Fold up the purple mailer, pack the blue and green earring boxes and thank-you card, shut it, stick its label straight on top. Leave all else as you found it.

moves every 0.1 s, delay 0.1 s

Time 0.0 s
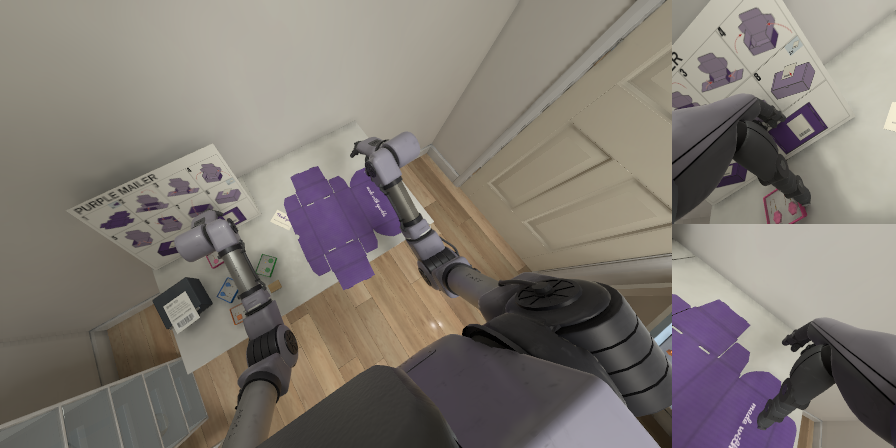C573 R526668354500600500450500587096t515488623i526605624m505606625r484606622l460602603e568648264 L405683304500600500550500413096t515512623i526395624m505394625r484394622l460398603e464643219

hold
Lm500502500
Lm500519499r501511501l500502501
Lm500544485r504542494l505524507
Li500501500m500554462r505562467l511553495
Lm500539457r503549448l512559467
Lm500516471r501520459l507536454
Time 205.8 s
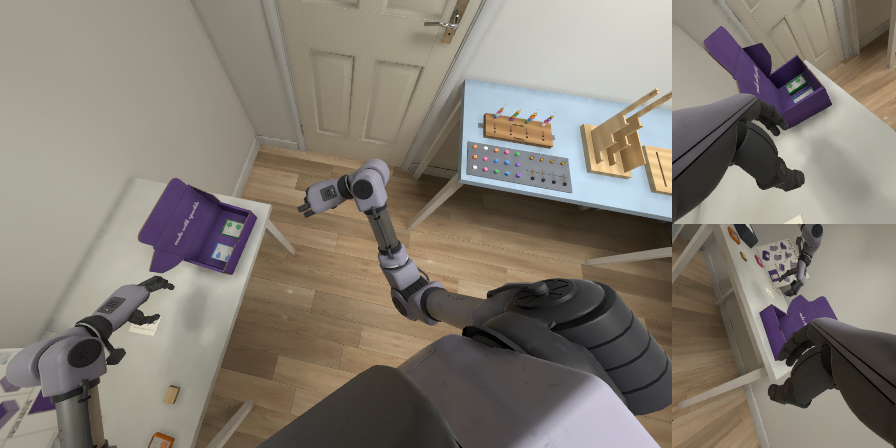C571 R484658318464591520413476457038t516520624i523573625m505573625r489540566l473538559e548648253 L375663250501600499482499402065t516493624i524414626m505413626r489460566l473463559e407620157

L455527475500494500500
L457525477500494501500
L462521479500495501500
L468515482500496501500
L475509485500496501500
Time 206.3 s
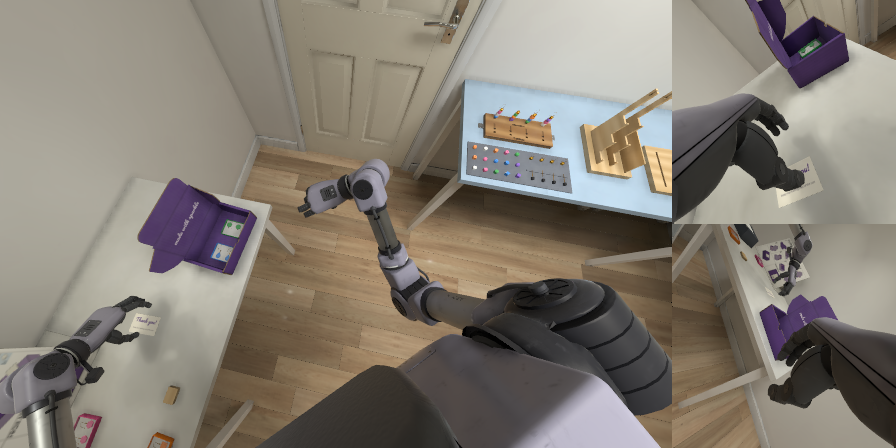C571 R484658318465591521413476457038t516520624i523573625m505573625r489540566l473538559e548648253 L353676238501600500491500400065t516493624i524414626m505413626r489460566l473463559e403615156

L482505488500497501500
L490503493
hold
hold
hold
hold
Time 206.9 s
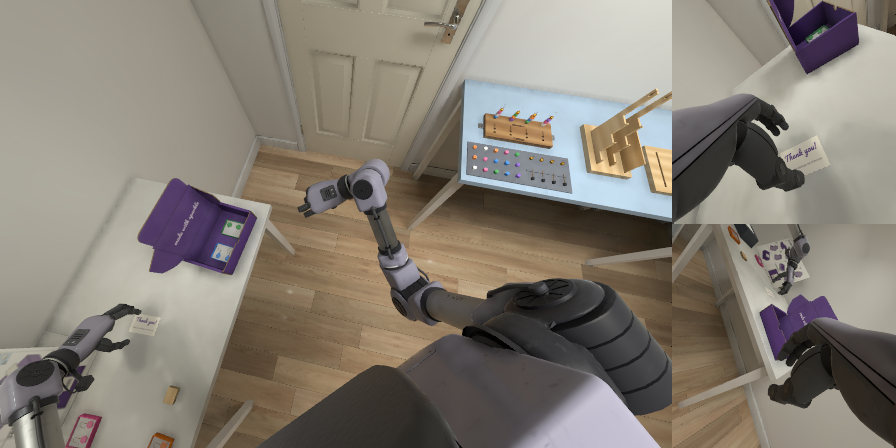C571 R484658318465591521413476457038t516520624i523573625m505573625r489540566l473538559e548648253 L347678234500600500494500400065t516493624i524414626m505413626r489460566l473463559e402614157

Lt499502500i500497500m500505498
Lt499507501i501491501m500519490
Lt499514500i501486500m500538470
Lt500515499i501486499m500535456
Lt501511498m500519463
hold
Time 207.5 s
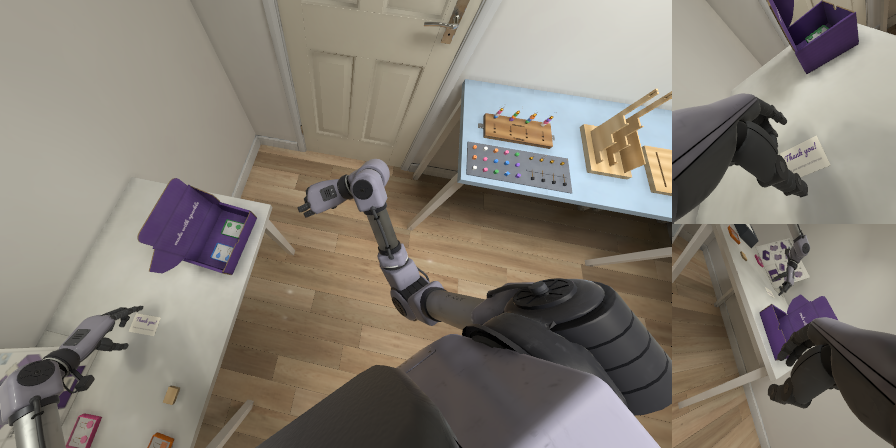C571 R484658318465591521413476457038t516520624i523573625m505573625r489540566l473538559e548648253 L347678234500600500494500400067t514507624i525399626m505452594r489460566l473463559e402614157

Lm500501494
hold
Lm500500499
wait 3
L499504500t500492501i500506501
L498508500500499500500t500489501i499509501
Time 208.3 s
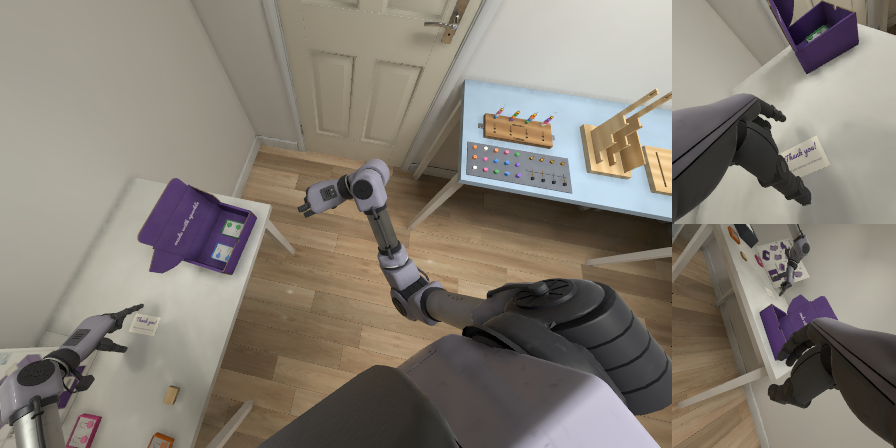C571 R484658318465591521413476457038t516520624i523573625m505573625r489540566l473538559e548648253 L347678234500600500494500400071t515512623i526396625m505456574r489460566l473463559e402614157

L499510501501499500500t500487501i499511501
L499509501t500489497i499510498
L498509500t499494498i499510494
L498509500t500495494i500503498
L498510500i500502496
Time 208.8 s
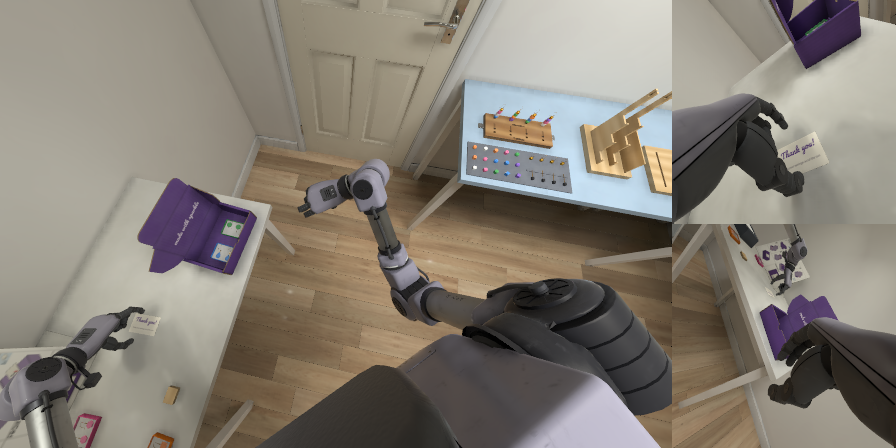C571 R484658318465591521413476457038t516520624i523573625m505573625r489540566l473538559e548648253 L346683235500600501495501400044t515495622i524414622m505456574r489460566l473463559e403617160

L499510500501500500500t500492500i499508500m500500499r500500499l500500499
L499509500t500500499i500501498m500500499r500500501l500499500
L499509500t500501499i500499498m500501500r500500501
L499512500500499501500m500500501l500500501
L499513500
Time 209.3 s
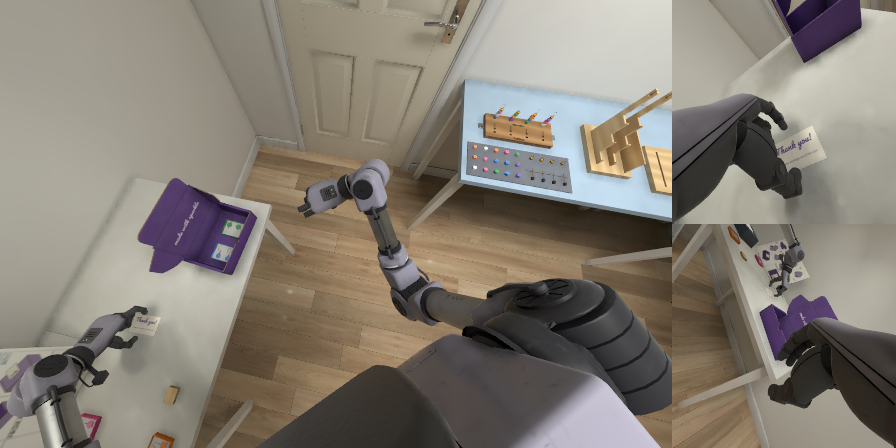C571 R484658318465591521413476457038t516520624i523573625m505573625r489540566l473538559e548648253 L345688235500600502495502400040t515491618i524416620m505457574r489460566l473462559e404620163

L500512500
L500509500
L501509500
L502510500t498500500
Lt497500501
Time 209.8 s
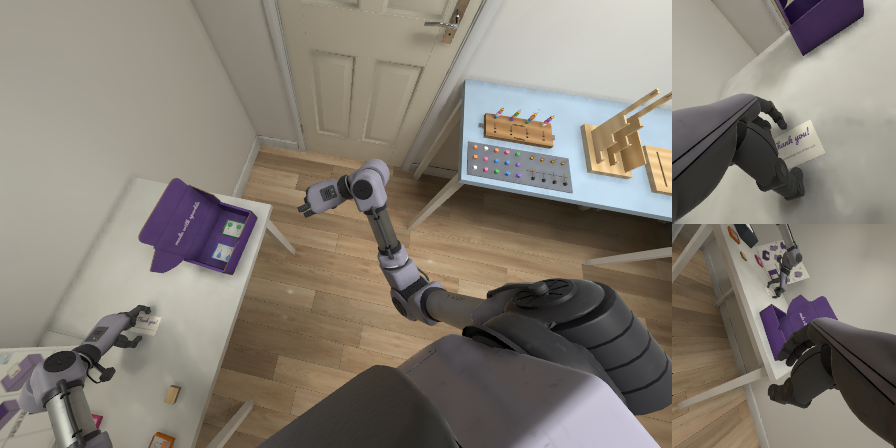C571 R483658318464591521413476457038t516520624i523573625m505573625r489540566l473538559e548648253 L345691235499600501496501400041t518492617i524416619m505456575r489460566l473462560e406622166

Lt496500501
hold
Lt495500501i500499501
Lt496498498i500502498
L503507500t498494493i500505493
L503505500t498491491i500509491
L502503501i500505494
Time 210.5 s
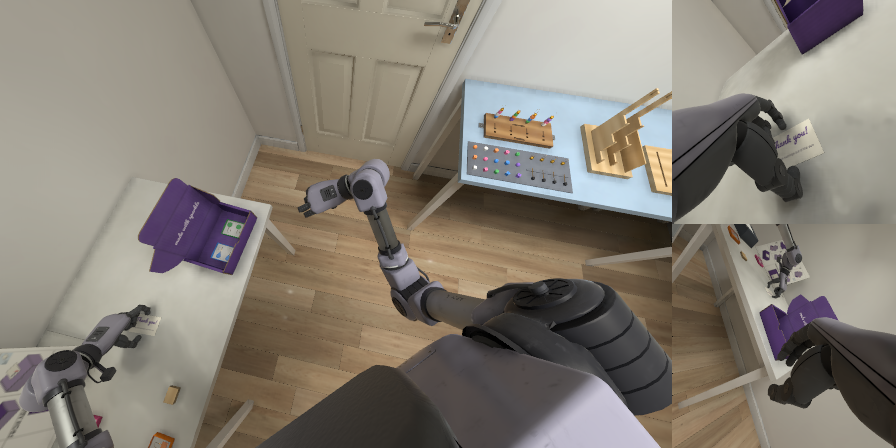C571 R484658318465591521413476457038t516520624i523573625m505573625r489540566l473538559e548648253 L345693234500600501496501400035t516488613i524420614m505456575r489460566l473462560e406622166

L500501500t500496498i500504498
L499502499t500496500i500504500
L500503500t500496500i500502500m500500499r500500499l500500499
Lt500494499i500504499m500500497r500500497l500500497
L500502500t500501500i500501500m500500499r500501500l500500499
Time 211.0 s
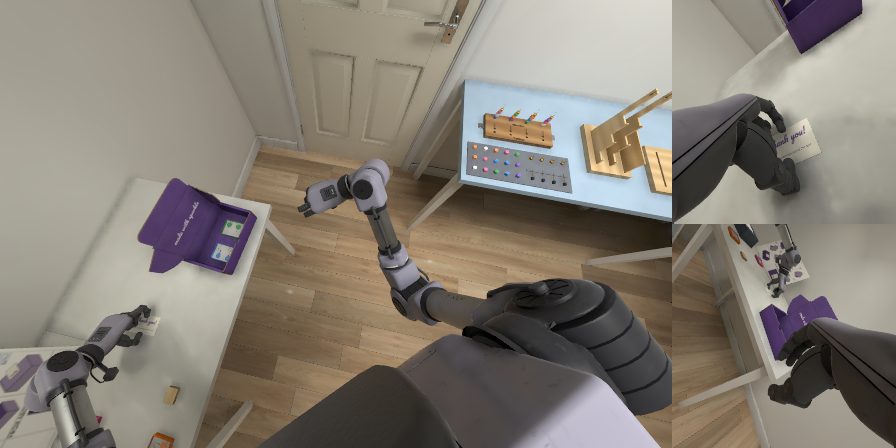C571 R484657318465591521413476457038t516520624i523573625m505573625r489540566l473538559e548648253 L345694235500600502496502400024t516480608i523427610m505456574r489460566l473462559e406622167

Lt500499499i500503499r500501500
Lt500498500i500504499m500500497r500500497l500499498
Lt500497500r500500497l500500497
Lt499501501i500498501m500500502r500500502l500500502
L501500501t499503501
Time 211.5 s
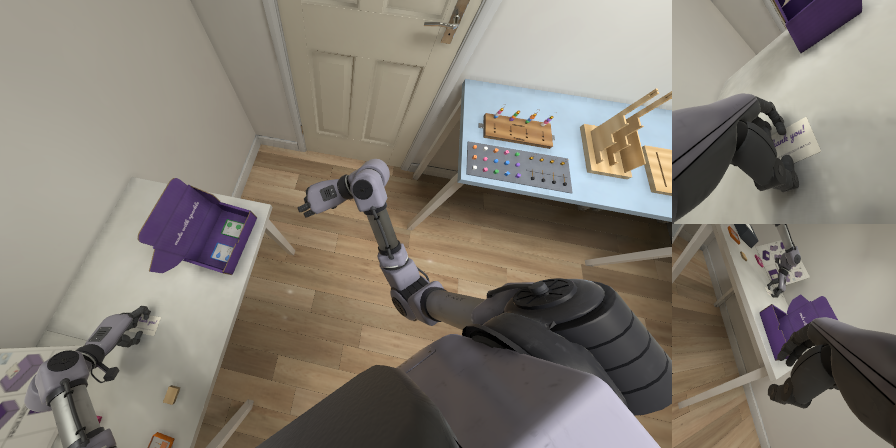C571 R484658318465591521413476457038t516520624i523573625m505573625r489540566l473538559e548648253 L345694234500600502496502400018t516477607i523432608m505456570r489460563l473462556e406623167

hold
Lt500503501
Li500499500
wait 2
L500498500t500505501i500497500
L500494500t500510503i500493502
L500491500t500510505i501491505
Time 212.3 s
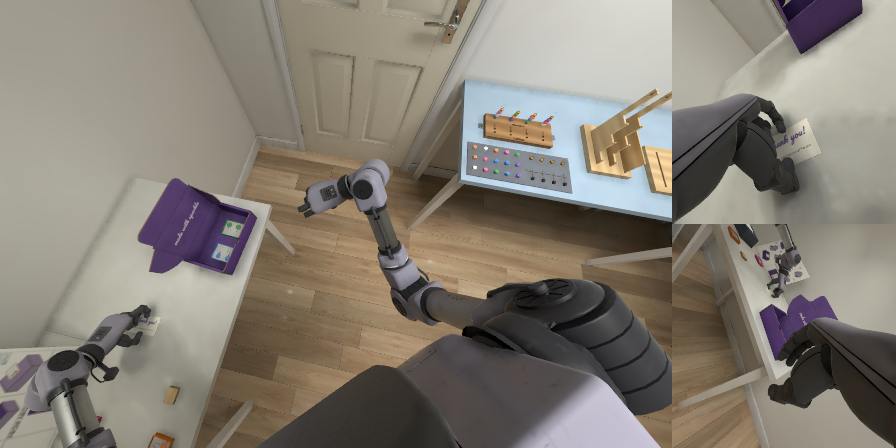C571 R484658318465591521413476457038t516520624i523573625m505573625r489540566l473538559e548648253 L345693235500600502496502400025t515481609i523427609m505456574r489460566l473462560e406623166

L500491500500501500500t500505504i500494505
L499493500
L499496500t500499501
L500499500
L501502500
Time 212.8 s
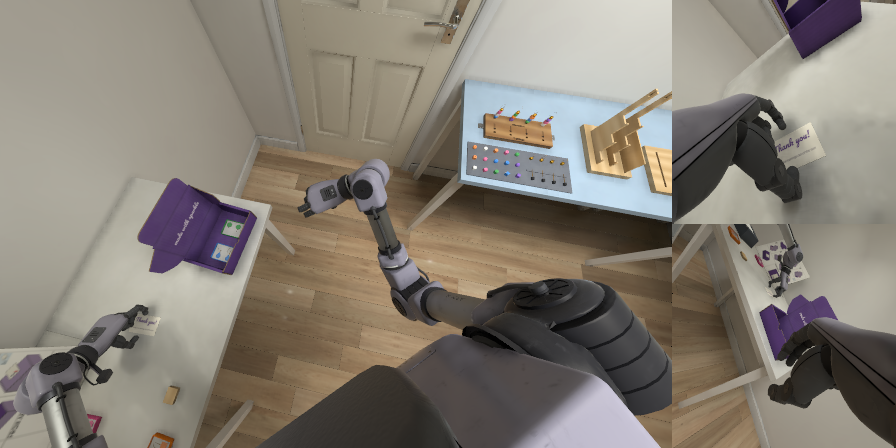C571 R484658318465591521413476457038t516520624i523573625m505573625r489540566l473538559e548648253 L345690235500600502495502400037t515490614i524418615m505456574r489460566l473462560e405621165

L500504500
L500505501
L500506500
L500506500
L500506500
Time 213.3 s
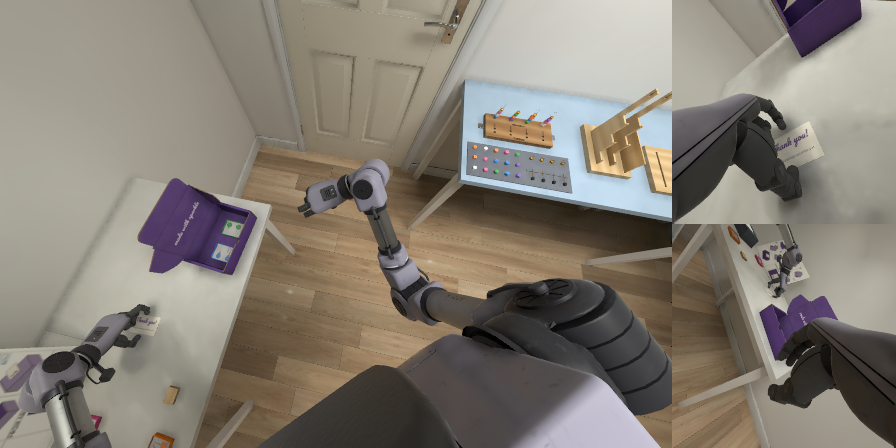C571 R484658318465591521413476457038t516520624i523573625m505573625r489540566l473538559e548648253 L345692235500600502495502400037t515489614i524418615m505456574r489460566l473462560e405622166

L500506500
hold
hold
Lt499497498i500502498
Lt499494495i500505495
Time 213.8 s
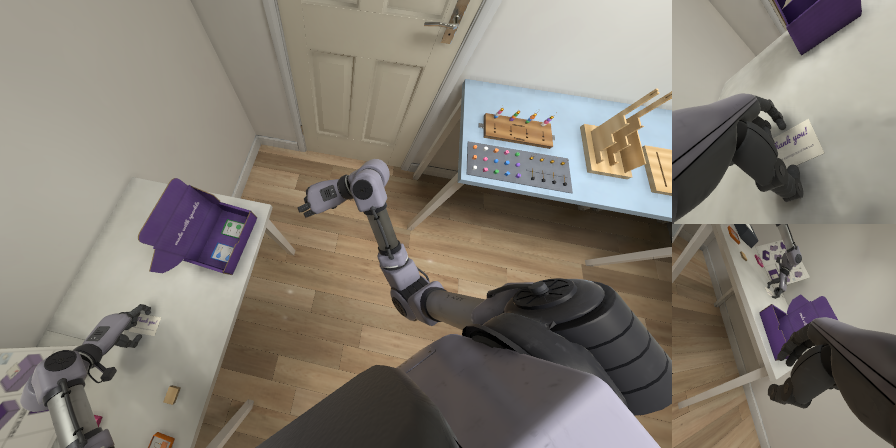C571 R483658318465591521413476457038t516520624i523573625m505573625r489540566l473538559e548648253 L345692235500600501495501400037t517489613i524418615m505456574r489460566l473462560e406622167

hold
Lt500496498i500505498
L500500500501500500500t500500501i500501500
L500500500t500498500i500504499m500500498r500499498l500500499
Lt500496500i500504499m500500497r500500497l500500497
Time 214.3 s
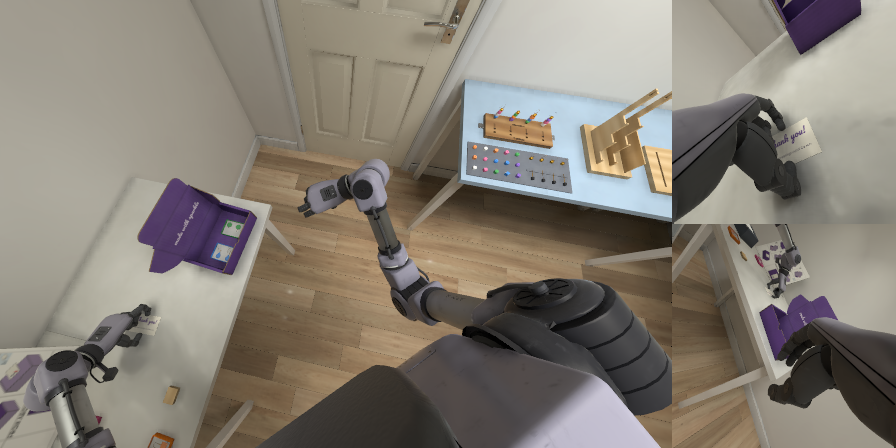C571 R484658318465591521413476457038t516520624i523573625m505573625r489540566l473538559e548648253 L345693235500600502495502400030t516484609i524422611m505456574r489460566l473462560e406622167

L500502500m500500497r500500497
L500503500m500500497r500500497l500500498
L500504500i500505499m500500497r500500497l500500498
Lm500500497r500500497l500500498
L501505500
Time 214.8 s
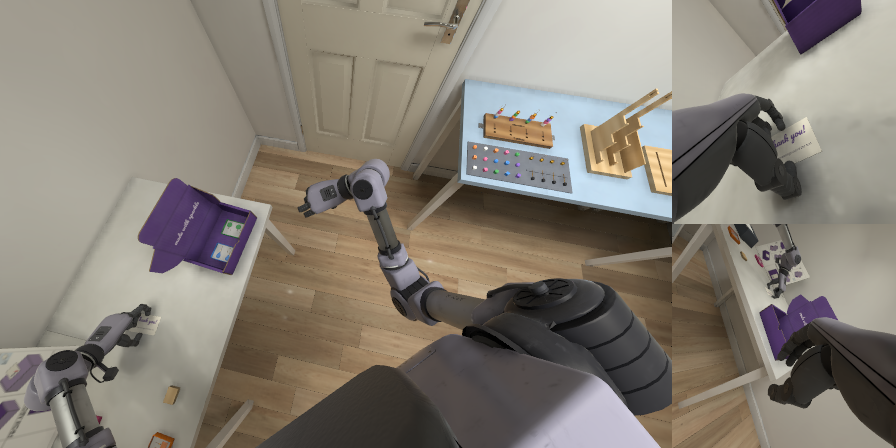C571 R484658318465591521413476457038t516520624i523573625m505573625r489540566l473538559e548648253 L345694235500600502495502400031t516485609i524422610m505456569r489460561l473462555e406623167

Lm500500497r500499498l500500498
hold
hold
Li500504499m500499498r500499499l500499499
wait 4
L501501499
L501498500
L501494500
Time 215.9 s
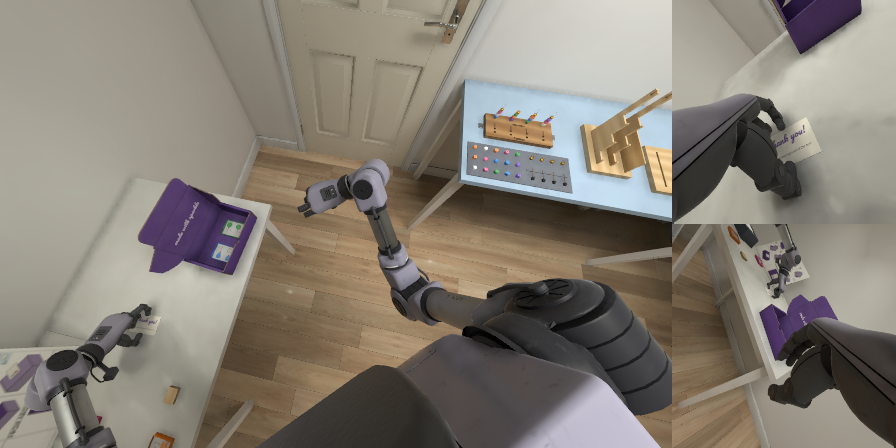C571 R484658318465591521413476457038t516520624i523573625m505573625r489540566l473538559e548648253 L345694235500600502495502400031t516485609i524422610m505455564r488458558l473461553e406623167

L500491500
L499488499
L501486500
L510486502
L521486504500501499500
